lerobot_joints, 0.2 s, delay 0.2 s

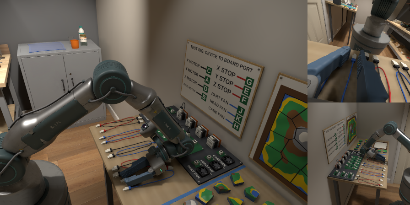R joints -10 49 94 -8 106 -5, 391 30 19, -89 -30 -35, -32 95 0, 24. Torso joints 70. Base. Camera 431 -500 628, 9 87 -49, 100 -8 5
{"j1.pos": -10.3, "j2.pos": 48.8, "j3.pos": 94.4, "j4.pos": -8.4, "j5.pos": 105.8, "j6.pos": -5.1, "grip.pos": 26, "t1.pos": 69.8, "forward.pos": 0.0, "left.pos": 0.0, "turn_left.pos": 0.0}

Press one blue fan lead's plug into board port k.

{"j1.pos": -10.2, "j2.pos": 48.9, "j3.pos": 94.3, "j4.pos": -8.3, "j5.pos": 105.8, "j6.pos": -5.3, "grip.pos": 0, "t1.pos": 69.8, "forward.pos": 0.0, "left.pos": 0.2, "turn_left.pos": 0.0}
